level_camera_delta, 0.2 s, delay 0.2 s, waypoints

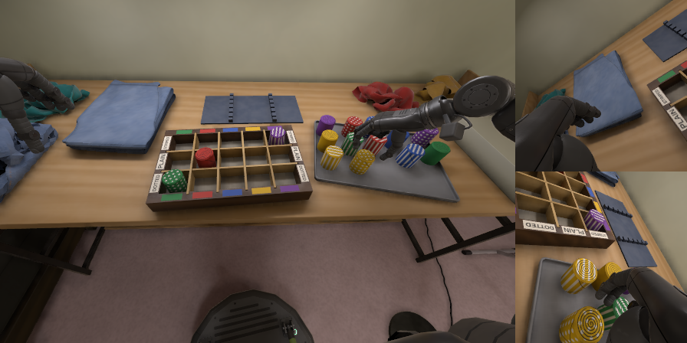R 326 375 374, 0 100 0, -78 0 63, 58, tips 15 11 124, 24 84 125, 6 83 126, -10 40 66, -22 39 59. L -361 230 279, 0 100 0, 19 0 -98, 96, tips 15 12 123, 21 -106 124, 4 -106 125, -13 -107 122, -28 -104 102. Base. Head -11 43. Camera 467, 2 79 61, 100 -3 0

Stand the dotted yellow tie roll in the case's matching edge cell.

R500530501499502499499t500501500i500498500m500499500r500500500l501500499 L500500500500500500500 B500501500
